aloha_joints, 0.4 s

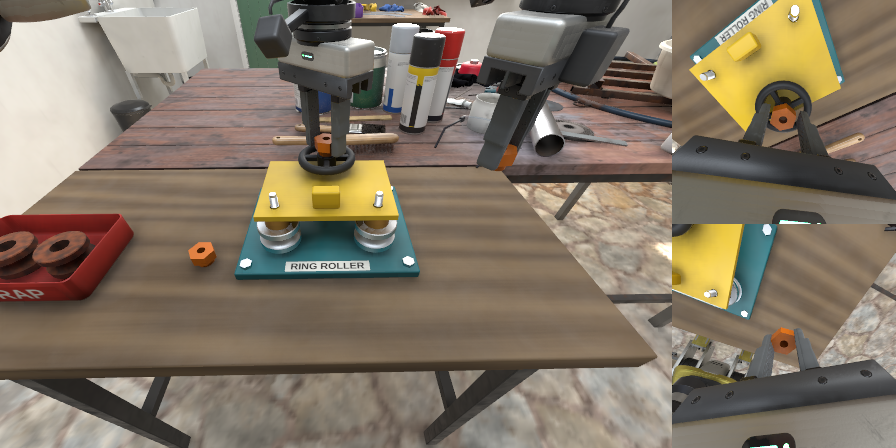R joints 115 44 -86 103 -67 106 -154, 395 -178 954, 0 0 -100, 61 -79 0, 29. L joints 116 9 -99 69 -65 94 17, 482 14 922, 0 0 -100, 67 75 0, 39. Torso joints 221. Base. Head 0 43. Camera 123 0 1099, 73 0 -68, 0 -100 0
[2.016, 0.162, -1.732, 1.210, -1.128, 1.649, 0.301, 0.35, 2.014, 0.771, -1.499, 1.805, -1.162, 1.855, -2.691, 0.26, 0.221, 0.000, 0.000, 0.000, -0.001, 0.752]

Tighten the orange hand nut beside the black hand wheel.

[2.092, 0.146, -1.853, 1.212, -1.020, 1.581, 1.123, 0.35, 2.016, 0.770, -1.498, 1.803, -1.160, 1.857, -2.692, 0.00, 0.220, 0.000, 0.000, 0.000, -0.001, 0.751]
